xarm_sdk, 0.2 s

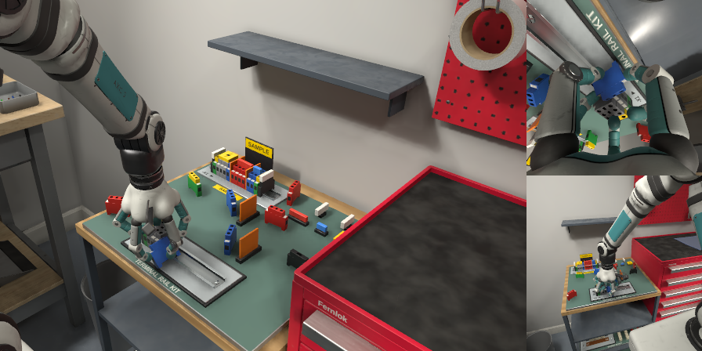R 485 192 54, 8 2 -100, 11 99 3, 44, tips 0 -37 147, 33 -10 148, 16 22 108, -16 22 108, -32 -10 148. Base. Camera 4 -411 650, 70 51 -50, 61 -80 3
arm.set_servo_cartesian([484.9, 191.8, 54.5, 178.4, 4.7, 173.3])
arm.set_gripper_position(239)
arm.move_thumb(0.0, -37.0, 147.0)
arm.move_index(33.4, -10.4, 147.7)
arm.move_middle(15.7, 21.7, 108.1)
arm.move_ring(-16.0, 21.8, 108.2)
arm.move_little(-32.2, -10.1, 147.6)
base.move(0.0, 0.0, 0.0)

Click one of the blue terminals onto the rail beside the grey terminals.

arm.set_servo_cartesian([484.6, 189.4, 61.3, 178.4, 4.7, 173.3])
arm.set_gripper_position(241)
arm.move_thumb(0.0, -36.8, 147.0)
arm.move_index(24.2, -9.3, 144.9)
arm.move_middle(15.7, 21.8, 108.1)
arm.move_ring(-16.0, 21.9, 108.2)
arm.move_little(-23.8, -8.5, 144.7)
